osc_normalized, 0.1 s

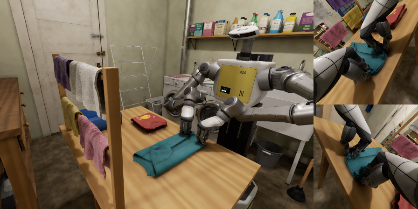R 495 -50 819, 8 4 -100, 86 51 9, 1, tips 16 37 135, 24 54 136, 8 55 136, -11 52 132. L 494 50 819, 8 -4 -100, -87 49 -9, 1, tips 17 -39 135, 27 -55 136, 7 -58 135, -11 -52 131. Base. Camera 1122 397 1252, -62 -71 -34, -76 65 4

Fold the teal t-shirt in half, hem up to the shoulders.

[0.009, 0.001, 0.037, 0.000, 0.000, 0.000, 1.00, 0.000, 0.000, 0.000, 0.000, 0.000, 0.000, 0.000, 0.000, 0.000, 0.000, 0.000, 0.000, 0.007, 0.000, 0.038, 0.000, 0.000, 0.000, 1.00, 0.000, 0.000, 0.000, 0.000, 0.000, 0.000, 0.000, 0.000, 0.000, 0.000, 0.000, 0.000, 0.000, 0.000, 0.000]
